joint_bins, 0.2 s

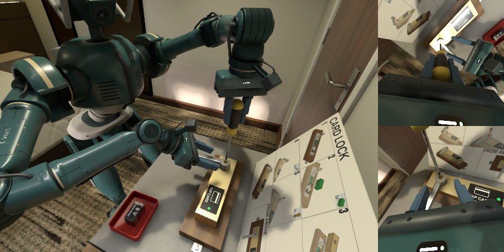R joints 76 41 -84 119 -138 47 48, 499 -8 118, 60 59 -55, 70 -72 -1, 58. L joints 114 6 -97 56 -67 100 5, 534 23 256, 0 -1 -100, -72 -70 1, 29. Torso joints 264. Base. Camera 673 -367 524, -47 65 -59, 81 59 1

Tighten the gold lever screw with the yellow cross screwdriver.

128 128 128 128 128 128 128 135 134 128 116 129 138 121 214 1 127 128 128 128
